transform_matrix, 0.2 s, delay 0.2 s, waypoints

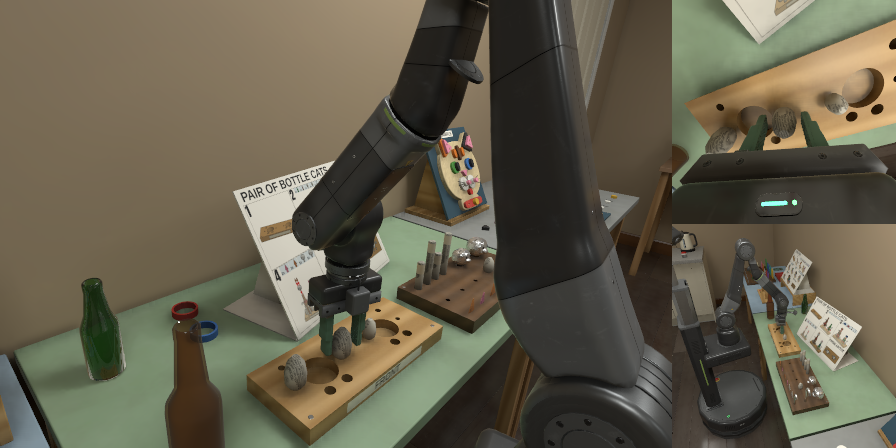R 406 -114 59, 1 2 -100, -44 -90 -2, 48. Base. Camera 124 390 483, 48 -80 -35, -85 -53 5
matrix: 0.897 -0.441 0.006 0.406 -0.441 -0.897 0.017 -0.114 -0.003 -0.018 -1.000 0.059; gripper: 0.048
base: 0.000 0.000 0.000

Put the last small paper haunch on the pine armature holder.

matrix: 0.897 -0.442 0.002 0.406 -0.442 -0.897 0.003 -0.114 0.000 -0.003 -1.000 0.074
